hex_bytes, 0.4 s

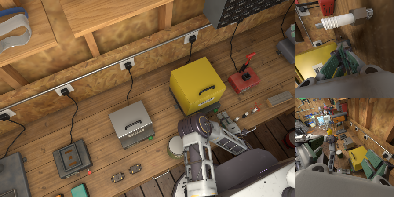R 513 691 520, -91 35 -22, -5 44 90, 112. L 379 1265 440, -26 32 91, 14 95 -29, 0. Camera 1308, -3 92 40, 100 3 0

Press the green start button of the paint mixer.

8008008008008008000027CD86491B800800800FEF
